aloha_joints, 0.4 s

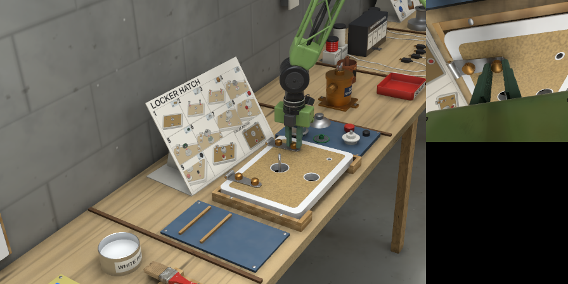R joints 13 35 122 0 23 -68, 700 -151 52, 0 0 -100, -81 59 0, 21. Torso joints 644. Base. Camera 1112 1419 979, -9 -87 -48, -99 14 -7
[0.232, 0.618, 2.128, 0.004, 0.394, -1.179, 0.20, 0.644, 0.000, 0.000, 0.000]

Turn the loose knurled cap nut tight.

[0.229, 0.617, 2.129, -0.016, 0.388, -0.493, 0.15, 0.644, 0.000, 0.000, 0.000]
